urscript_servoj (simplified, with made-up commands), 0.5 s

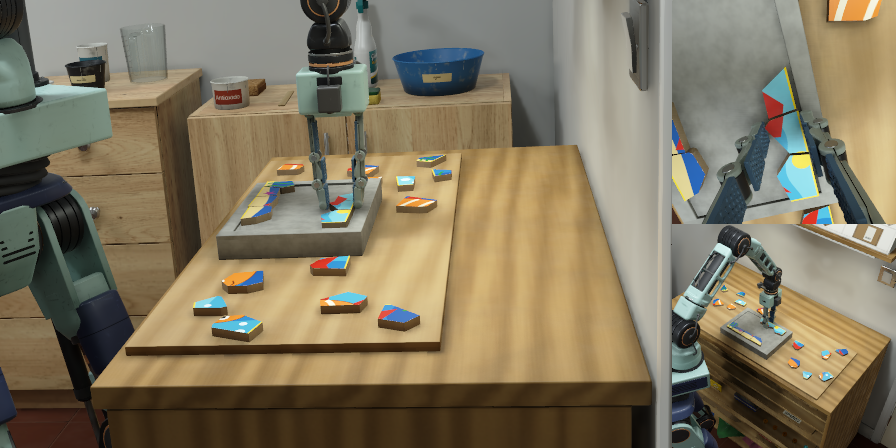R joints -27 44 3 98 -3 39 91, 481 253 72, 0 0 -100, 86 51 0, 36. Torso joints 414. Base. Camera 1460 -954 491, -61 74 -29, 78 62 -7
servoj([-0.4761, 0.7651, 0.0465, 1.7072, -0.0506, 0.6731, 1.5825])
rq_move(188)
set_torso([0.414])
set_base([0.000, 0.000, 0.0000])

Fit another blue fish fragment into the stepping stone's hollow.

servoj([-0.4799, 0.7656, 0.0424, 1.7105, -0.0493, 0.6663, 1.5904])
rq_move(160)
